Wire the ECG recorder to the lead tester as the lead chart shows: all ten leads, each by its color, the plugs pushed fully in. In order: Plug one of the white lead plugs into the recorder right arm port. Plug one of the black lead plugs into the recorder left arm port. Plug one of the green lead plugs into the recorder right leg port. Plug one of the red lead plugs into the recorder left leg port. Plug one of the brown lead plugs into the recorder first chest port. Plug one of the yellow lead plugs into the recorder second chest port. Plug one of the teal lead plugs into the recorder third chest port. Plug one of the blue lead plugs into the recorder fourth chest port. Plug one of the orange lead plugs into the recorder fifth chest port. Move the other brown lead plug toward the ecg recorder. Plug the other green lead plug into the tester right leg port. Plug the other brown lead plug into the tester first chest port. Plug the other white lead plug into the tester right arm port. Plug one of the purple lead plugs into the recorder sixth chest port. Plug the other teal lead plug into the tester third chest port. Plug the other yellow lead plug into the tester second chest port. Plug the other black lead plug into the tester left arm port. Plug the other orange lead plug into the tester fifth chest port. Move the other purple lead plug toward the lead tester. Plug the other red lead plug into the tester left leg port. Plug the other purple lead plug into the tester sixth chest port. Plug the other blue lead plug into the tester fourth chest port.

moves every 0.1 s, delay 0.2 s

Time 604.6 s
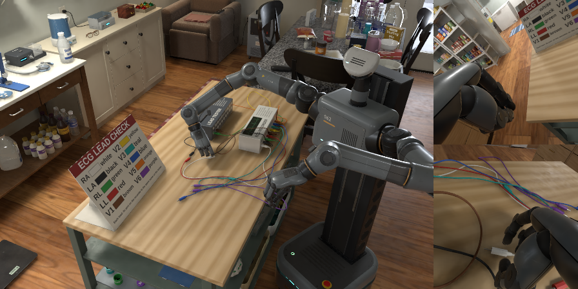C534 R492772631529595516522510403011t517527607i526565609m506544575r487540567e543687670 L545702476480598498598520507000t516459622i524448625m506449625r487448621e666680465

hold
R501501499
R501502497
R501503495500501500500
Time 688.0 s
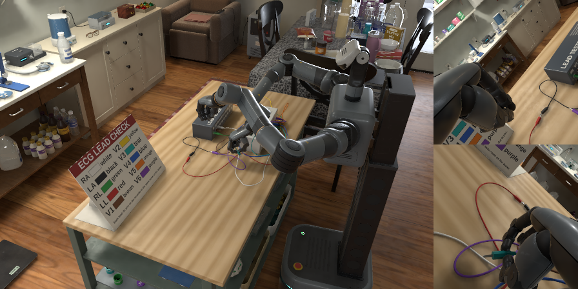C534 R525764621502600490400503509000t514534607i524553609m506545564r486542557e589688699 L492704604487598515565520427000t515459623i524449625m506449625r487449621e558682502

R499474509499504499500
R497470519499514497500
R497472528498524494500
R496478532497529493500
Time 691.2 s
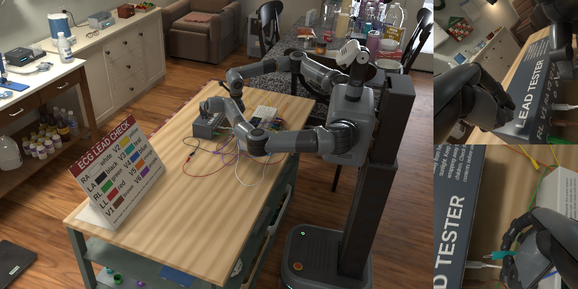C534 R519758687460586469565551556000t514535607i524553609m506545564r486542557e604690713 L490746674491595529529530409000t515459623i524448625m506449625r487449621e541706558

R506515499494506492500
R505514499495506493500
R503510499497504496500
R501503500
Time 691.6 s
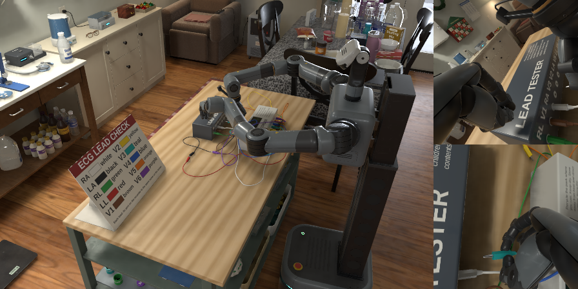C534 R522765686467588465576547545000t514535607i524553609m506545564r486542557e601695712 L490746674491595529529530409000t515459623i524448625m506449625r487449621e541706558

hold
hold
hold
hold
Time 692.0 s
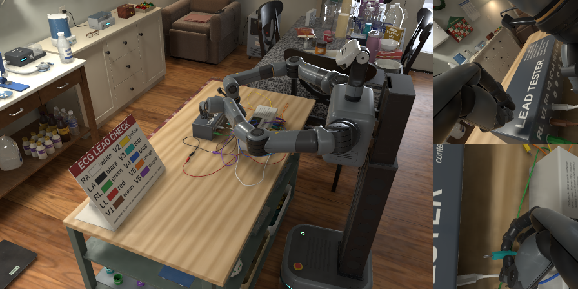C534 R522767686468588464578546543000t514535607i524553609m506545564r486542557e601696711 L490746674491595529529530409000t515459623i524448625m506449625r487449621e541706558

R494503502501500501500 L500506500499501500500
R488506504501500502500 L500511501
R487507505501501502500 L499513501
R489506505501501502500 L499512500
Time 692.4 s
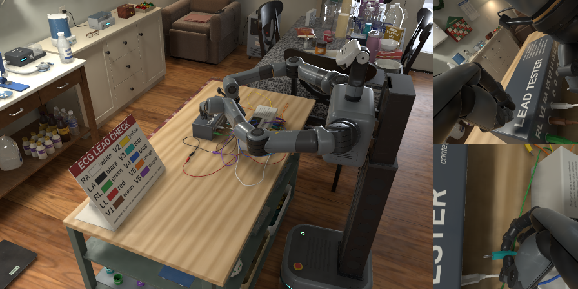C534 R521767687467588465577546543000t514535607i524553609m506545564r486542557e600697711 L490747674491596528529529409000t515459623i524448625m506449625r487449621e541706558

R491503503 L501510499e500502500
R494501502 L501509499
R495500502 L501509499t501494498i500505498m500503499
R495501502 L500511499t503485493i499511495m500506497
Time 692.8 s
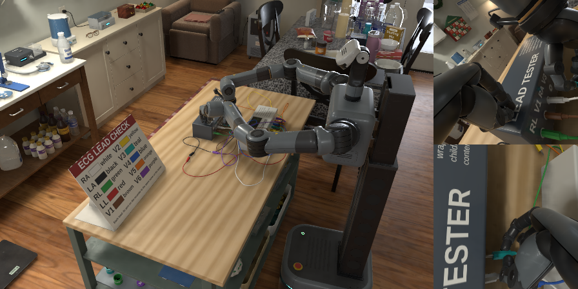C534 R516769688465587466577548543000t514535607i524553609m506545564r486542557e597698708 L490751674491596528529529409000t516458622i524448625m506449625r487449621e542708559

R494501503 Lt504476488i499517492m500509495
R495501503 Lt504477488
R496502502
hold
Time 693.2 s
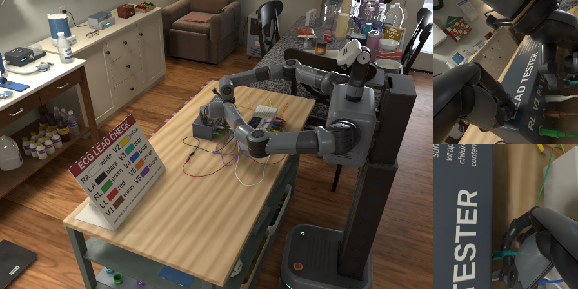C534 R514769689465587466577548543000t514535607i524553609m506545564r486542557e596699707 L490752673491595528528530409000t515454621i524449625m506448625r487449621e542708558

hold
Lt505478490i499517492
R498501501
R501501500500501501500
R505500498
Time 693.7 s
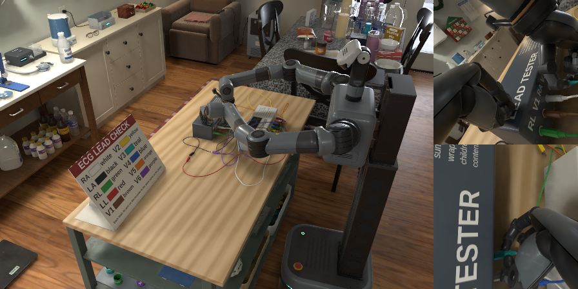C534 R514769689465587466577548543000t513535607i524553609m506545564r486542557e595699707 L490752674490595528528530409000t515454621i524449625m506448624r487449621e542709559

R508499497
R510498497e507493506 Le501503501
R513495495t507517492i499484488
R515492495
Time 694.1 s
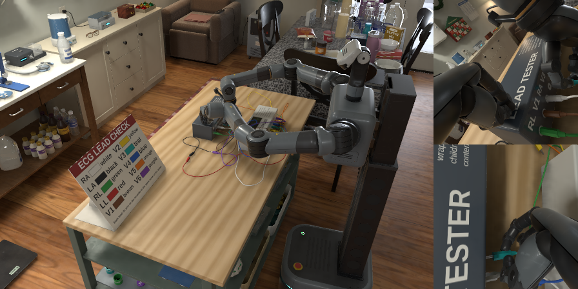C534 R516769688463587467576549542000t513535607i524553609m506545564r486542557e598698709 L490752673491595528528530409000t515453621i524449625m506448625r487449621e542708558

R510494497
hold
hold
hold
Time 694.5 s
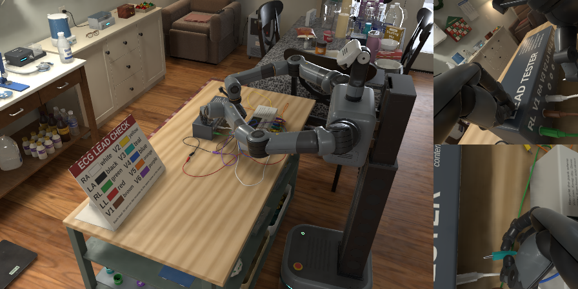C534 R522766686463587467576549542000t513535607i524553609m506545564r486542557e602695712 L490752673491595528528530409000t515453621i524449625m506448625r487449621e542709558

hold
hold
R498502501
hold
R498502502
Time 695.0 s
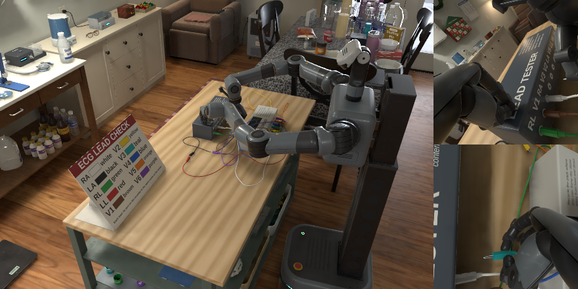C534 R522766686464587466577548542000t513535607i524553609m506545564r486542557e602695712 L490752673491595528528530409000t515453621i524449625m506448625r487449621e542709558

hold
R499502501
hold
R496503502
R490506505501501501500
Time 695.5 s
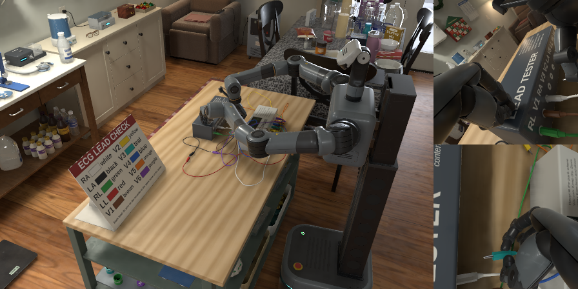C534 R522766686464587466577548542000t513535607i524553609m506545564r486542557e602695712 L490752673491595528528530409000t515453621i524449625m506448625r487449621e542709558

R487508506501502502500
R487508506501503502500
R489506505501502502500
R492503504
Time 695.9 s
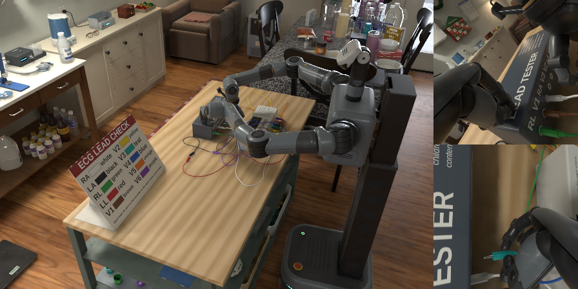C534 R518768688461587468577549541000t513535607i524553609m506545564r486542557e600696710 L490752673491595528528530409000t515453621i524449625m506448625r487449621e542709558

R493502503
R494501503
R495501503
R494501503
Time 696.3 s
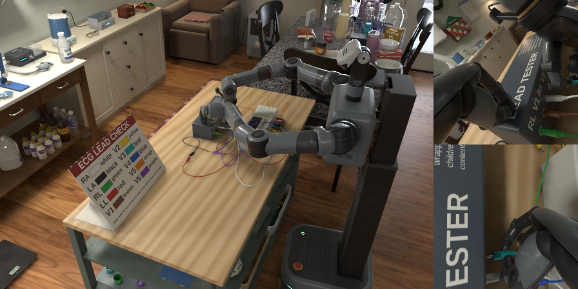C534 R515769689460586469576550541000t513535607i524553609m506545564r486542557e598697709 L490752673491595528528530409000t515453621i524449625m506448625r487449621e542709558

hold
R496501502
hold
hold
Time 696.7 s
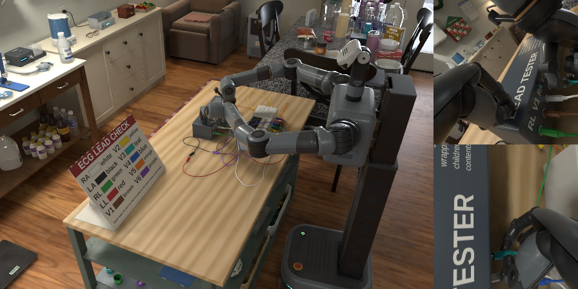C534 R514769689460586469576550541000t513535607i524553609m506545564r486542557e597698708 L490752673491595528528530409000t515453621i524449625m506448625r487449621e542709559

Rt508516493i499483487
hold
R498501501
R501501500499501500500
R505501498
R508500497499500500500
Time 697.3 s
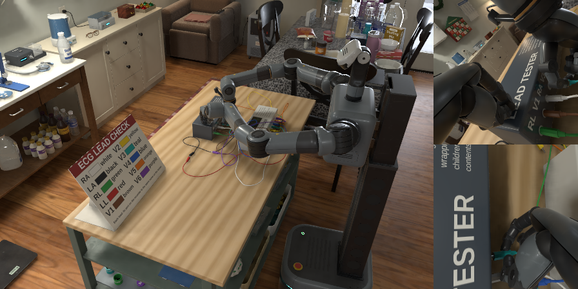C534 R514769689460586469576550541000t513535607i524553609m506545564r486542557e597698708 L490752673491595528528530409000t515453621i524449625m506448625r487449621e542709559

R511497497
R515494495
R515493495
R508496498
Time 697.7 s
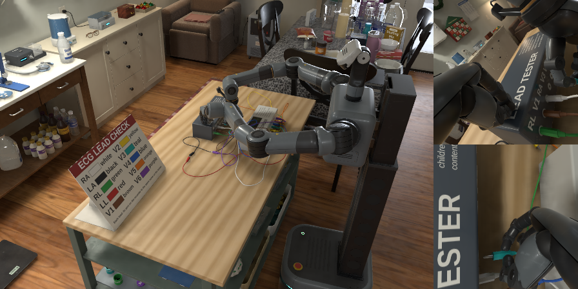C534 R518768688459586469576551540000t514535608i524553609m506545564r486542557e600697711 L490752673491595528528530409000t515453621i524449625m506448625r487449621e542709558

hold
hold
hold
hold
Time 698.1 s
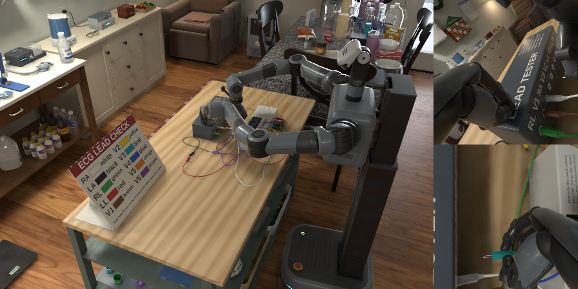C534 R522766686459586469576551540000t514535608i524553609m506545564r486542557e604695713 L490752673491595528528530409000t515453621i524449625m506448625r487449621e542709558

hold
R493506503499499498500
R487510504498498496500
R486511505498497495500
R488508505499497495500
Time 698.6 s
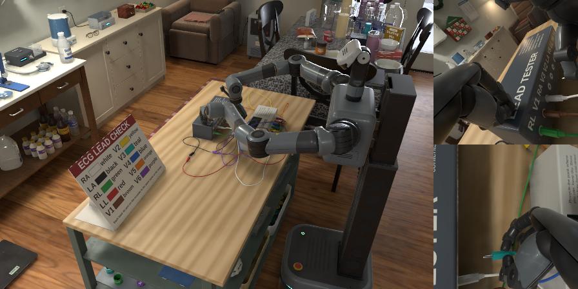C534 R521766687460586468577550540000t514535608i524553609m506545564r486542557e602695712 L490752673491595528528530409000t515453621i524449625m506448625r487449621e542709558

R491505504
R493503503500500499500
R494502503
R494502503
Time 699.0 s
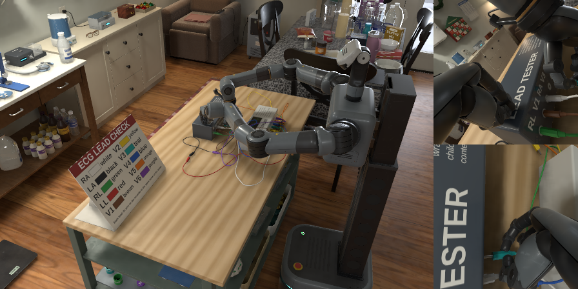C534 R517770688467588465578546542000t514535608i524553609m506545564r486542557e596698707 L490752673491595528528530409000t515453621i524449625m506448625r487449621e542709558

R494502502
R495501502
R496501502
hold
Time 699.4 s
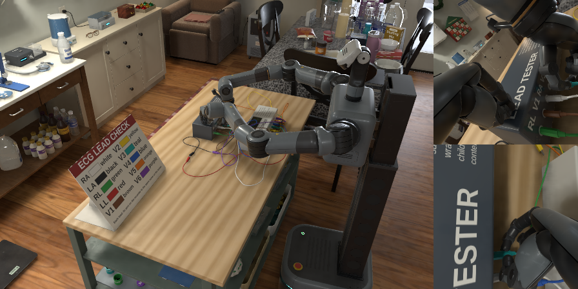C534 R515770689467588465578546542000t514535608i524553609m506545564r486542557e594699706 L490752673491595528528530409000t515453621i524449625m506448625r487449621e542709558

hold
R496501502 L500511501
R494501503 L500514501
R493502504 L500515501
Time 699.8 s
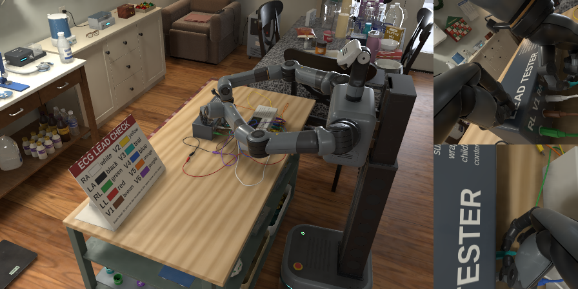C534 R514770689467588465578546542000t514535608i524553609m506545564r486542557e594699705 L490752673491595528528530409000t515453621i524449625m506448625r487449621e542709559

R492502504 L500517501
hold
L499517501498501498500
hold
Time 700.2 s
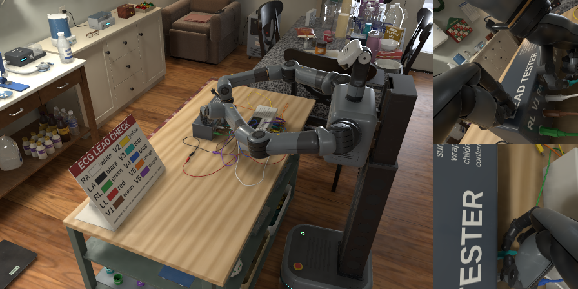C534 R514770689467588465579546542000t513536608i524553609m506545564r486542557e593699704 L490752673489595529528531409000t515452621i524448625m506447625r487449621e542709558

hold
hold
R495502502500500501500
R498502502
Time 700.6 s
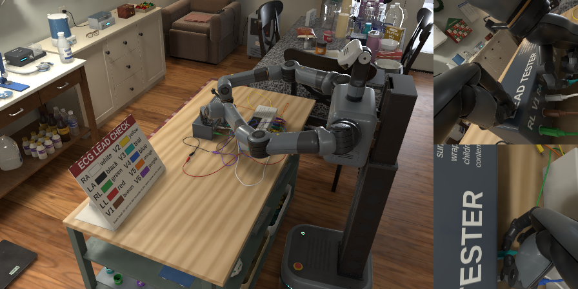C534 R514770689467588465578546542000t513536608i524553609m506545564r486542557e593699704 L490752673490595529528531409000t515452621i524448625m506447625r487449621e542709559

R500502501
R502502500499500500500
R507502498
R511500497
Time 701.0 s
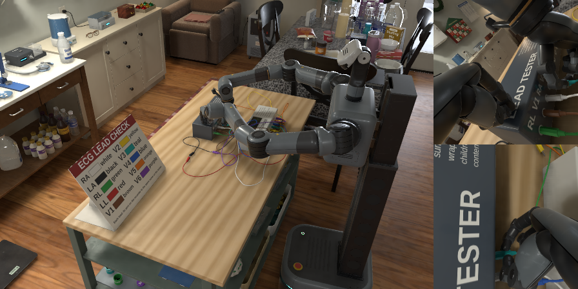C534 R514769689466587465578547542000t514535608i524553609m506545564r486542557e594699706 L490752673490595529528531409000t515452621i524448625m506447624r487449621e542709558

R515496495
R516492494
R510495497
hold
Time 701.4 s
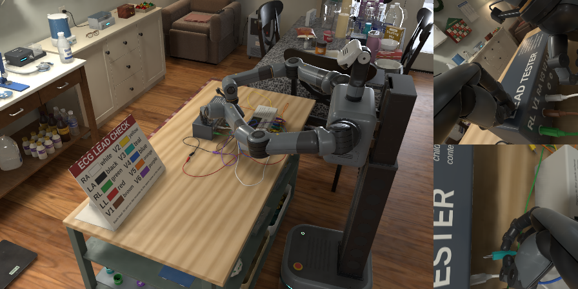C534 R521768687466587465578547542000t514535608i524553609m506545564r486542557e599697710 L490752673490595529528531409000t515452621i524448625m506447624r487449621e542709558

hold
hold
R498502501
hold
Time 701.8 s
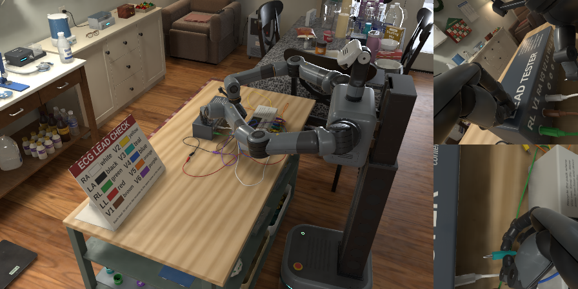C534 R523766686466587465578547542000t514535608i524553610m506545564r486542557e601696711 L490752673490595529528531409000t515452621i524448625m506447624r487449621e542709558

R495504503500500500500
R490507505501501502500
R488508505501501503500
R488508505501501502500
R489507505502501502500
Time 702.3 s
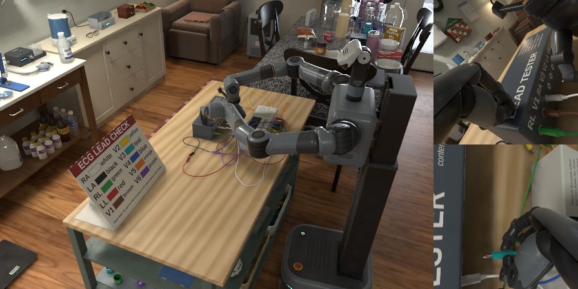C534 R521767687464587466577548541000t514535608i524553610m506545564r486542557e600697711 L490752673490595529528531409000t515452621i524448625m506447624r487449621e542709558

R489505505502502503500
R491504504501501503500
R493503503
R494503503500500500500
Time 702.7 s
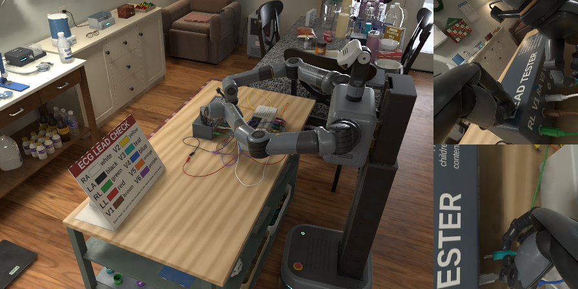C534 R517769688460586469576550541000t514535608i524553610m506545564r486542557e599697710 L490752673490595529528531409000t515452621i524448625m506447624r487449621e542709558

R494503503
R494503503
R493502503
R494502503
